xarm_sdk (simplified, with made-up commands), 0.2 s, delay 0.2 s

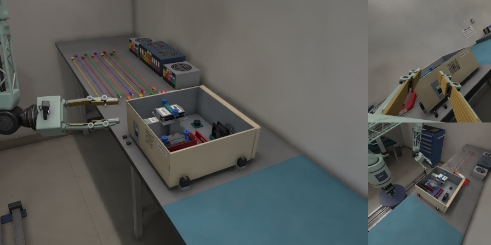R 555 396 960, 94 -34 4, -24 -74 -63, 62. Base. Camera 282 -554 1512, 44 73 -52, 87 -49 5
arm.set_servo_cartesian([554.8, 395.8, 960.4, -86.2, -50.8, -112.7])
arm.set_gripper_position(299)
base.move(0.0, 0.0, 0.0)

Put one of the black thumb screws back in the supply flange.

arm.set_servo_cartesian([556.6, 397.1, 902.0, -75.3, -84.1, -107.3])
base.move(0.0, 0.1, 0.0)
